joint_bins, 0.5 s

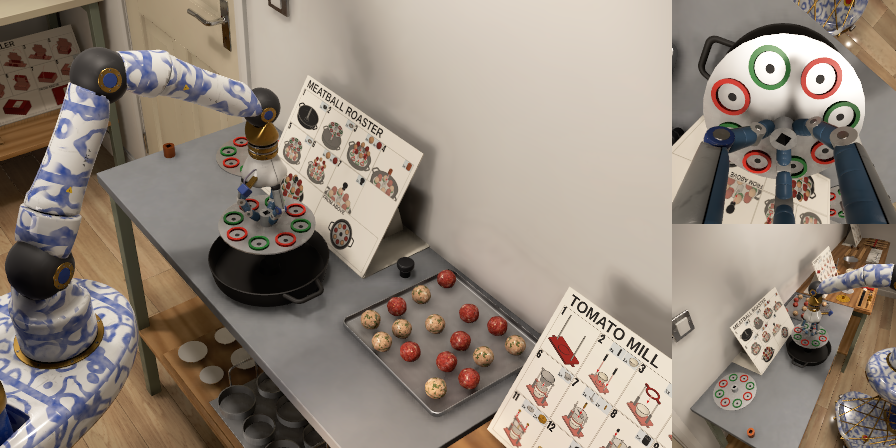R joints -3 31 -28 96 16 58 -100, 514 -151 151, -2 -1 -100, 35 94 -1, 24, tips 0 -21 145, 18 9 145, -16 9 145. Torso joints 514. Base. Camera -660 -1008 1235, 68 40 -61, 51 -86 0

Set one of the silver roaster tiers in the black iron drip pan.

130 135 131 131 131 119 126 16 129 127 128 128 128 128 127 128 128 128 128 128 128
